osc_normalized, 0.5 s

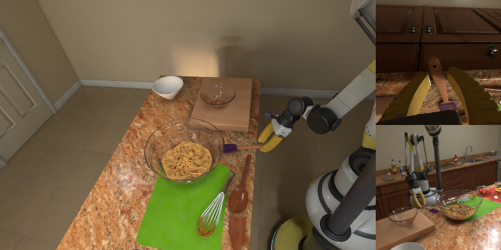R 388 125 9, 25 40 -88, -84 54 0, 33. Camera -96 683 858, 66 -29 -69, -50 -86 -12

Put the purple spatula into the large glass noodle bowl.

[0.003, -0.001, -0.067, 0.000, 0.000, 0.000, 0.42]
